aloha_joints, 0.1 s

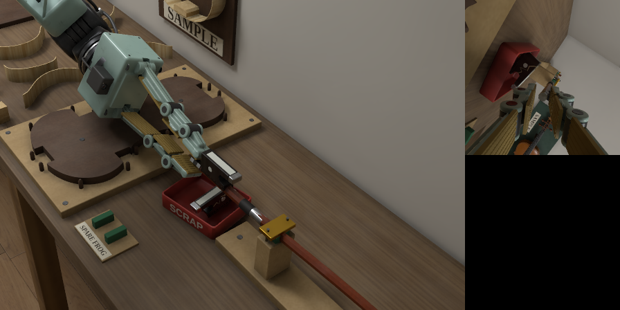R joints -10 75 71 -76 87 -149, 955 -167 75, 0 -98 -17, 43 -16 89, 24. Torso joints 161. Camera 548 -731 657, 51 58 -64, 78 -62 5
[-0.177, 1.314, 1.237, -1.328, 1.523, -2.592, 0.13, 0.161]

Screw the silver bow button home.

[-0.177, 1.312, 1.242, -1.330, 1.519, -2.391, 0.07, 0.161]
